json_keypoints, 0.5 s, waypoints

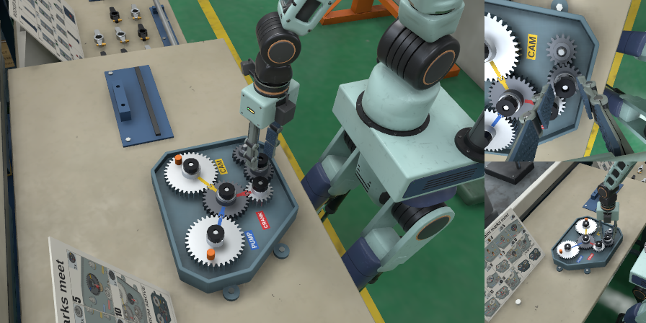R 299 -32 101, 0 0 -100, -91 -41 1, 40. Base. Camera 605 551 828, -27 -60 -75, -94 34 7
{"arm": {"points": [299.1, -31.5, 221.3, 326.0, -19.4, 101.1, 271.2, -44.3, 101.5]}, "base": [0.0, 0.0, 0.000]}

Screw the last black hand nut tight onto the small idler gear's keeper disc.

{"arm": {"points": [298.9, -31.5, 221.4, 316.0, -23.9, 101.3, 281.2, -39.8, 101.4]}}
